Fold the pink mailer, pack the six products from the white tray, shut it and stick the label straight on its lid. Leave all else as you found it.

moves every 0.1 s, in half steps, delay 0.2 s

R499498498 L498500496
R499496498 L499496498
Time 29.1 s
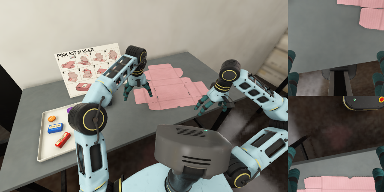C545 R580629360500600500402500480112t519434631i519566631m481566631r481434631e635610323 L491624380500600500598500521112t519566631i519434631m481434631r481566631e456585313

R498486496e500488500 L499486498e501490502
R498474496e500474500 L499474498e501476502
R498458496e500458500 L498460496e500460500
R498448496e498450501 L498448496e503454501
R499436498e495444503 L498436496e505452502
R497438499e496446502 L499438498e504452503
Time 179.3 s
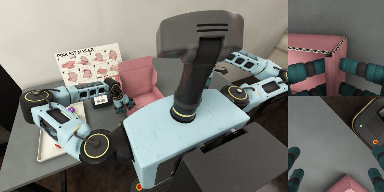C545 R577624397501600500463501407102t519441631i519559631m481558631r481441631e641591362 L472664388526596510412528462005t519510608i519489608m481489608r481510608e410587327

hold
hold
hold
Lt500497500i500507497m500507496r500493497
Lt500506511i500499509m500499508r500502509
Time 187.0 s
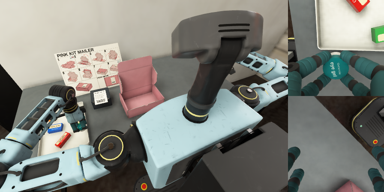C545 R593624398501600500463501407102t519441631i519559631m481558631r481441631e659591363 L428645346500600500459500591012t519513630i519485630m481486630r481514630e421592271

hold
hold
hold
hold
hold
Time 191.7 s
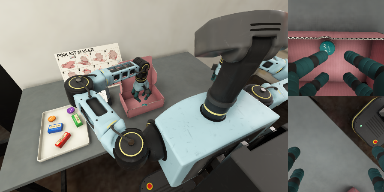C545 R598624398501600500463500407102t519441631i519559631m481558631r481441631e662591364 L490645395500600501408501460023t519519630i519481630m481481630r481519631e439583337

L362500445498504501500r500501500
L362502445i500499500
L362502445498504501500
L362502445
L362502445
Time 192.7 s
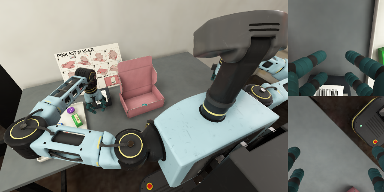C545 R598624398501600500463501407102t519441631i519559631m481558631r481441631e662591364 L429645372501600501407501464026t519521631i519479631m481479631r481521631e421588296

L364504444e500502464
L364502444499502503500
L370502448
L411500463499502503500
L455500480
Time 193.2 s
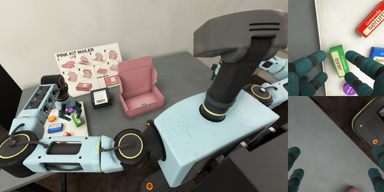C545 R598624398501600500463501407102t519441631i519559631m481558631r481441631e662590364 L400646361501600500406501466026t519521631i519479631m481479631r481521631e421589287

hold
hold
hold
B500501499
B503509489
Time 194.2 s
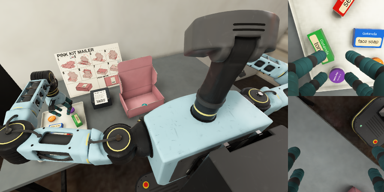C545 R595624391501600500453501412102t519441631i519559631m481558631r481441631e655590350 L388646375500600500403500477026t519521631i519479631m481479631r481521631e407589301

B505514481
hold
hold
hold
hold
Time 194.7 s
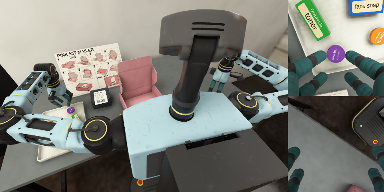C545 R594624387501600500447500415102t519441631i519559631m481558631r481441631e650591341 L386645386499600500401499484026t519521631i519479631m481479631r481521631e399589310

hold
hold
hold
hold
hold
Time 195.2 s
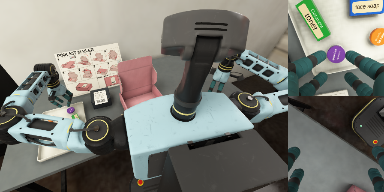C545 R593624387501600500447501415102t519441631i519559631m481558631r481441631e650590342 L385646386500600500401500484026t519521631i519479631m481479631r481521631e399589310

hold
L498520505t500505500i500495500m500495500r500505500
L495542513t500513500i500488500m500487500r500512500
L496558520
L496560520r500508500
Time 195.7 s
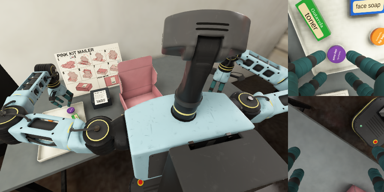C545 R593624387501600500447501415102t519441631i519559631m481558631r481441631e650590342 L385649386500600500401500484036t519526631i519474631m481475631r481525631e399590311

L498562514
L499562507
L501564502
L500560500
L499540498
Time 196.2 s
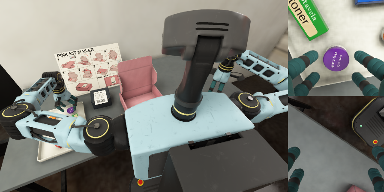C545 R593624387501600500447501415102t519441631i519559631m481558631r481441631e650590342 L384663390500600500401500484051t519534631i519467631m481467631r481533631e400593317

hold
L501504497
hold
hold
L502498499
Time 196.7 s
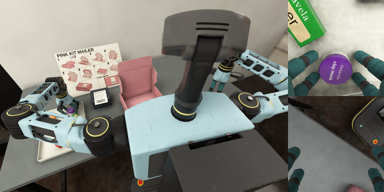C545 R593624387501600500447501415102t519441631i519559631m481558631r481441631e650590342 L384669390500600500401500484051t519534631i519467631m481467631r481533631e400594317

hold
hold
L504496500
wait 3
Lt500495500i500505500m500505500r500495500
hold
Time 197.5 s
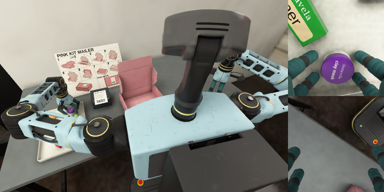C545 R593624387501600500447501415102t519441631i519559631m481558631r481441631e650590342 L384668390500600500401500484051t519534631i519467631m481467631r481533631e400594317

Lt500495500i500505500m500505500r500495500
Lt500495500i500505500m500505500r500495500
Lt500495500i500505500m500505500r500495500
Lt500495500i500505500m500505500r500495500
Lt500495500i500505500m500505500r500495500
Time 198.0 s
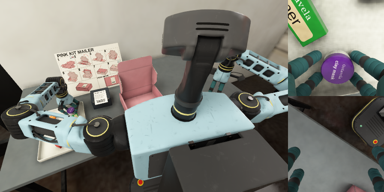C545 R593624387501600500447501415102t519441631i519559631m481558631r481441631e650590342 L384668390500600500401500484036t519526631i519474631m481473631r481526631e400594317

Lt500495500i500505500m500505500r500495500
Lt500495500i500505500m500505500r500495500
Lt500499500i500501500m500501500r500498500
Lt500495498i500509497m500508497r500491497
Lt500490496i500516494m500516494r500484494
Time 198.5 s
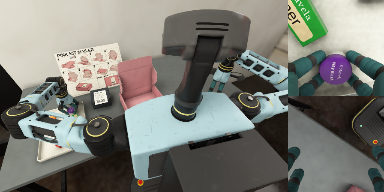C545 R593624387501600500447501415102t519441631i519559631m481558631r481441631e650590342 L384668390500600500401500484028t519521631i519477632m481477631r481522632e400594317

L499492498t500487495i500521492m500520492r500480492
L499454498m500519493
L502412499t499489496i500519493
L510380497
L526380494
L565410488499496498500
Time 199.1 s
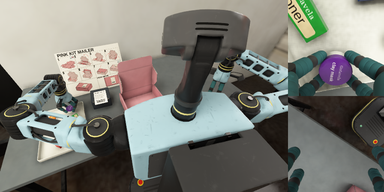C545 R593624387501600500447501415102t519441631i519559631m481558631r481441631e650590342 L384659390500600500401500484024t519519630i519480631m481479630r481520630e400591315

L603446483499494498500
L633476480497492499500e499490480
L642490477497490499500
L647498477499490498500
L649500476499490498500
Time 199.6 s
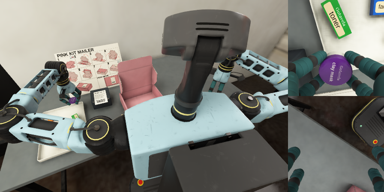C545 R593624387501600500447501415102t519441631i519559631m481558631r481441631e650591342 L403644387499600501402499481024t519519630i519480631m481479630r481519630e399589310

L649500476499490498500
L649500476498490496500
L647500477498492496500
L646500480498492496500e516482564
L646498493501492497500e525480583
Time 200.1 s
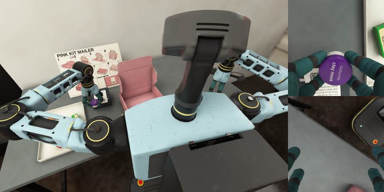C545 R593624387501600500447501415102t519441631i519559631m481558631r481441631e650591342 L435644383499600500404499473024t519519630i519480631m481479630r481519630e400588316

L644498508501490497500e538478601
L643498528499492498500e556480619
L637500544499492498500e568482620
L619498549e575484608
L602498541500496496500e579436579
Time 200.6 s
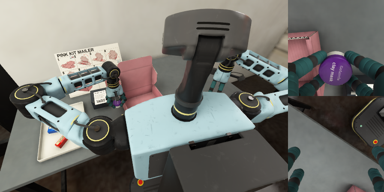C545 R593624387501600500447501415102t519441631i519559631m481558631r481441631e650590342 L467644384499600500406499467024t519519630i519480631m481479630r481519630e410583339

L589498537501496497500e589396559
L592498542504494498500e615378553
L605496551504492498500e635400554
L620500559e647436555
L627506560502494499500e644474554
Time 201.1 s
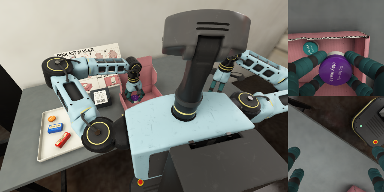C545 R593624387501600500447501415102t519441631i519559631m481558631r481441631e650590342 L490644394499600499407499463024t519519630i519480631m481479630r481519630e433564355

L604536545502494499500e624500544
L569574522e594516532
L532600507e565526524
L511606499e545532520
L502586499e530530516
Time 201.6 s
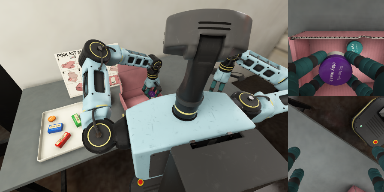C545 R594624388501600500447501415102t519441631i519559631m481558631r481441631e650591342 L512652404499600499409498459024t519519630i519480631m481479630r481519630e458564364

L498564496e521524512
L499536498
hold
hold
L498500496
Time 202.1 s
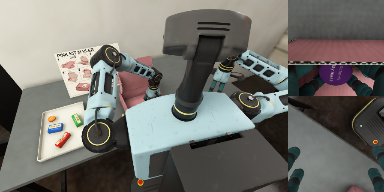C545 R593624388501600500447501415102t519441631i519559631m481558631r481441631e650591342 L513668405499600500409499459024t519519630i519480630m481479630r481519630e463568367

hold
Lt500491497i500517494m500517494r500484494
L499498498t500496499i500508498m500508498r500493498
L499494498t500501500i500499500m500499500r500501500
L499472498t500502500i500497500m500497500r500503500
L497444499t500504500i500496500m500496500r500504500
L497412504
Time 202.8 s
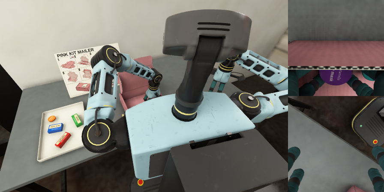C545 R593624388501600500447501415102t519441631i519559631m481558631r481441631e650591342 L513668405499600500409499459027t519521630i519478631m481478631r481521631e463567367

L493388508500502500500
L474396502500520500500
L448422490500542500500t500501500i500499500m500499500r500502500
L414456469500542500500t500502500i500499500
L386480449i500499500
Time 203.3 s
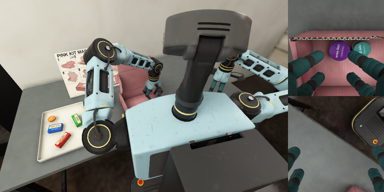C545 R594624387501600500447500415102t519441631i519559631m481558631r481441631e650591342 L510648406500600501406500465033t519524630i519475631m481475631r481525631e455558361

L370492434498506501500i500499500m500499500
L367498427498496501500
L366500425496492502500t500501500
L366502425496492502500
L363502429496492502500e380538400
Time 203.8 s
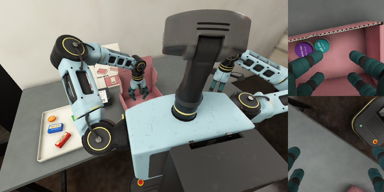C545 R593624387501600500447500415102t519441631i519559631m481558631r481441631e650591342 L485644394500600501402501478036t519526630i519474631m481474631r481526631e432552346

L363502433498492501500e370578390
L357502445498492501500e376612383
L355504457498492501500e401624384
L349506469497492504500e429624390
L348506476497492504500e455612404
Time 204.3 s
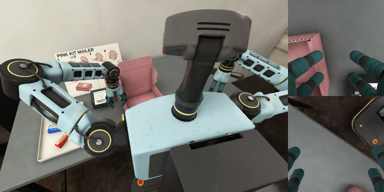C545 R593624387501600500447500415102t519441631i519559631m481558631r481441631e650591342 L455644381502600501404502472038t519527630i519474631m481474631r481526631e405569321

L345506480498492505500
L345504480498492505500
L345504480
L348504481497494504500
L349504482499494503500
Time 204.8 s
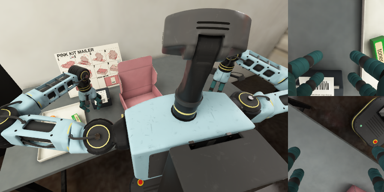C545 R593624387501600500447501415102t519441631i519559631m481558631r481441631e650590342 L421645376501600501406501467038t519527630i519474631m481474631r481526631e399588301

L349504482499492503500
L349504482499492503500
L348504481
L348504481499494503500
L349502482500494504500
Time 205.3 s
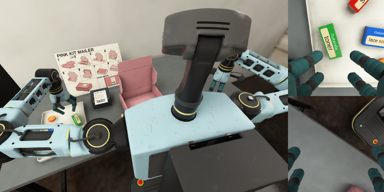C545 R593624387501600500447501415102t519441631i519559631m481558631r481441631e650590342 L388645373502600500407502463038t519527630i519474631m481474631r481526631e399590298

L387502486500494504500
L437502490
L478500495
hold
hold
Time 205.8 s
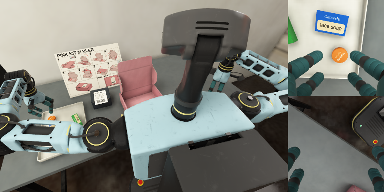C545 R593624387501600500447501415102t519441631i519559631m481558631r481441631e650590342 L363646370502600500409501460038t519527630i519474631m481474631r481526631e399588303

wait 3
L501500497
hold
L501500497
hold
hold
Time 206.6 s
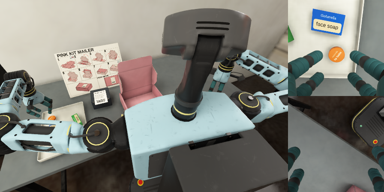C545 R593624387501600500447501415102t519441631i519559631m481558631r481441631e650590342 L363646370500600500409500459038t519527630i519474631m481474631r481526631e399588303

L495536513t500505500i500494500m500494500r500506500
L488572526
L486592527
L491586518i500498500
L496574506
L500562500
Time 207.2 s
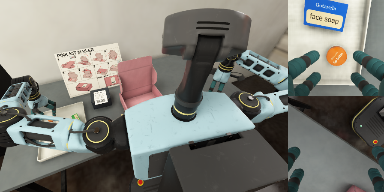C545 R593624388501600500447501415102t519441631i519559631m481558631r481441631e650590342 L361660375501600499409500459047t519532630i519468631m481468631r481532631e399590310

L502540499
L502520499
hold
hold
hold
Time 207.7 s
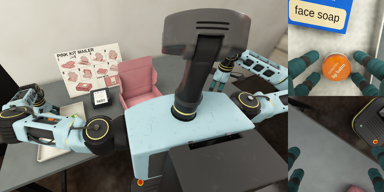C545 R593624387501600500447501415102t519441631i519559631m481558631r481441631e650590342 L361669375500600500409500459048t519532630i519468631m481468631r481532631e400592313

hold
hold
L502496499
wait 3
Lt500496500i500505500m500505500r500495500
Lt500496500
Lt500496500
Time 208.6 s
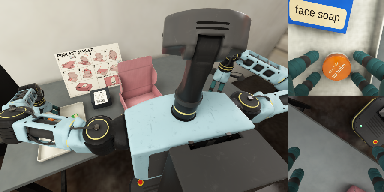C545 R593624387501600500447501415102t519441631i519559631m481558631r481441631e650590342 L361669375500600500409500459046t519531630i519469631m481469631r481531631e399592312

Lt500496500i500505500m500504500r500495500
Li500505500m500504500r500495500
Lt500496500i500505500m500504500
Lt500496500i500505500m500504500r500496500
Li500505500m500504500r500496500
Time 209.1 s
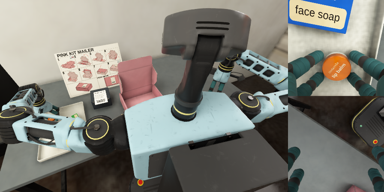C545 R593624387501600500447501415102t519441631i519559631m481558631r481441631e650590342 L361669375500600500409500459033t519525630i519476631m481475631r481524631e399592312

Lt500497500i500504500m500504500r500496500
Lt500497500i500504500m500504500r500496500
Lt500497500i500499500m500504500r500501500
Lt500501501i500499500m500504501
Lt499500500i500502499m500501500r500498499
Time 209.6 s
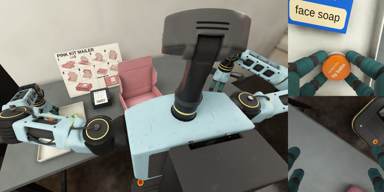C545 R593624387501600500447501415102t519441631i519559631m481558631r481441631e650590342 L361669375500600500409500459025t519521631i519480631m481480631r481521631e399591312

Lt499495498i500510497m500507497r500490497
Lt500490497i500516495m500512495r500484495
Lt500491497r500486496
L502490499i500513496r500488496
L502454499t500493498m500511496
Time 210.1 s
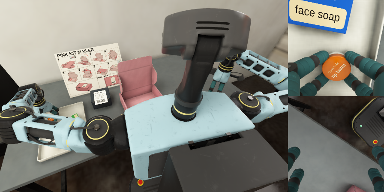C545 R593624387501600500447501415102t519441631i519559631m481558631r481441631e650590342 L361669375500600500409500459021t519519630i519482630m481482630r481519630e399592312

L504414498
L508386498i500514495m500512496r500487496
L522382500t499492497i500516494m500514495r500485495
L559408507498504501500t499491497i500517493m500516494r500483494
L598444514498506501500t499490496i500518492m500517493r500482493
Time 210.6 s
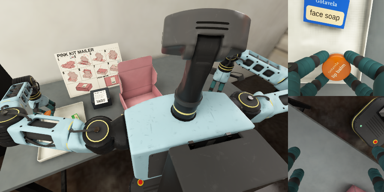C545 R593624387501600500447501415102t519441631i519559631m481558631r481441631e650590342 L362651375500600501409500459020t519519630i519483631m481483630r481519630e399588308

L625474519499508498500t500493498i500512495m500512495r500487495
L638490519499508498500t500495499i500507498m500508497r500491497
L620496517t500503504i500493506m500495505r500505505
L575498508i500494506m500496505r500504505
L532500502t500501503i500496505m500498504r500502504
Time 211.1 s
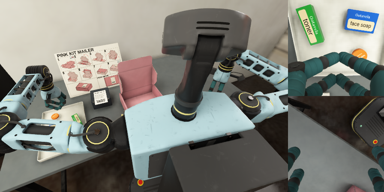C545 R593624387501600500447501415102t519441631i519559631m481558631r481441631e650590342 L387644379499600500407499464000t518510628i519497627m481493628r481507628e399588303

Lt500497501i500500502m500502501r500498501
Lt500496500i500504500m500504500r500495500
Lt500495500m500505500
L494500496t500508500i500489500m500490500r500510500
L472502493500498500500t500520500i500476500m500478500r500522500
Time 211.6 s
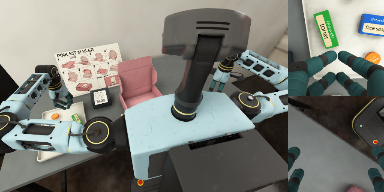C545 R593624387501600500447501415102t519441631i519559631m481558631r481441631e650590342 L391644379500600500407500464000t518509631i519495631m481493631r481507632e399588303

L450506489t500522500i500475500m500476500r500524500
L437508484500496500500
L431508482501496502500r500509499
L431508482501494502500
L432508484
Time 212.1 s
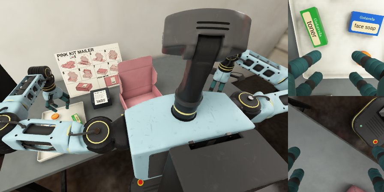C545 R593624387501600500447501415102t519441631i519559631m481558631r481441631e650590342 L380646377500600500407500462046t518531631i519469631m481469632r481531632e399589303

L434508483500496500500
L439506485500496500500
L462504490
hold
L497498499
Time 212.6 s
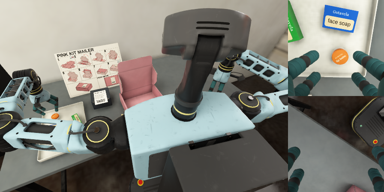C545 R593624387501600500447501415102t519441631i519559631m481558631r481441631e650590342 L366648374501600500409501459048t518532631i519468631m481468632r481532631e399589305

hold
hold
hold
L494536514
L489572528
L487592529
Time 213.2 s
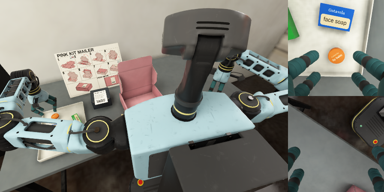C545 R593624387501600500447501415102t519441631i519559631m481558631r481441631e650590342 L365649375500600500409500459048t518532631i519468631m481468632r481532631e399589306

L492586520501500502500
L496574506
L500564500
L501542497
hold
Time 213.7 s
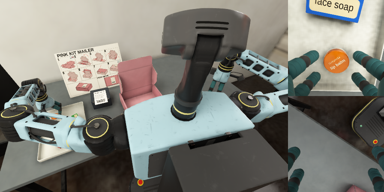C545 R593624387501600500447501415102t519441631i519559631m481558631r481441631e650590342 L363667379500600500409500459048t518532631i519468631m481468632r481532631e400593315

hold
L501504497
hold
Lt500495500i500505500m500505500r500495500
hold
Lt500495500i500505500r500495500
